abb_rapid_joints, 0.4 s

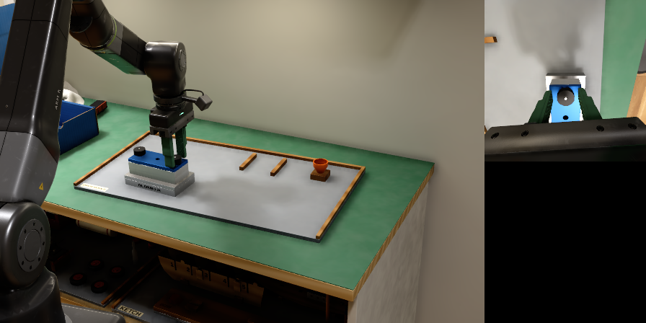R joints -5 49 73 0 58 102, 635 -19 87, 0 0 -100, -99 13 0, 41. Torso joints 467. Camera -561 -582 720, 85 29 -44, 30 -95 -4
MoveAbsJ [-4.5,49.2,73.2,0.2,57.5,101.9], vmax, fine, tool0;
g_MoveTo 41.1;
Set_torso [467.4];

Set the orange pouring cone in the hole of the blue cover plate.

MoveAbsJ [-3.9,47.8,72.0,0.2,60.1,101.3], vmax, fine, tool0;
g_MoveTo 47.1;
